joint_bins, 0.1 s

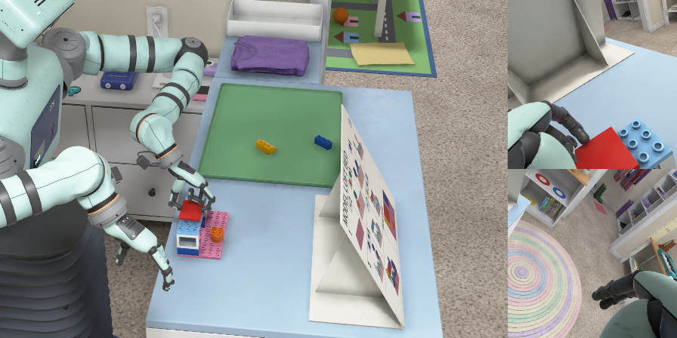R joints 112 117 -84 132 -126 90 -143, 413 -391 272, 0 0 -100, 93 -38 0, 81, tips 13 -10 103, 18 89 104, 3 90 105. L joints 82 46 -80 131 62 -94 144, 420 6 80, 0 -33 -94, -100 0 0, 26, tips 13 -14 91, 13 -67 92, 5 -38 52. Torso joints 201. Base. Camera 680 -1354 1204, -7 81 -59, 99 11 3

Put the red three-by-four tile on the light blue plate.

128 128 128 128 128 129 128 255 128 128 128 128 128 128 128 128 128 129 128 126 128 127 129 129 36 128 128 128 128 128 128 128 128 128 127 128 128 128
